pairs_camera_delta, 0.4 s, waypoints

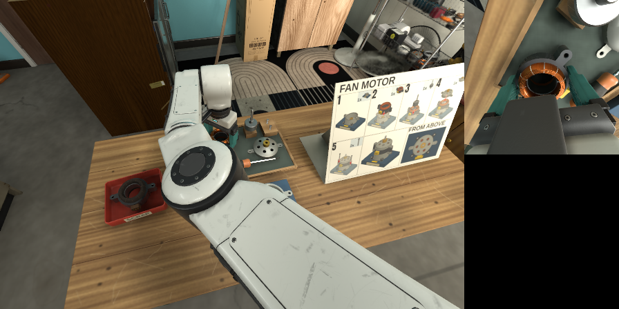R -37 -56 687, 0 56 83, 86 42 -29, 84. Base. Head -12 56. Camera 576, 0 -56 -83

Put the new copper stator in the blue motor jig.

position x=+0 y=-11 z=-18 grip=-10 | base forward=+0 left=+0 turn_left=+0.0 | head pan=+0.1 tilt=+0.0
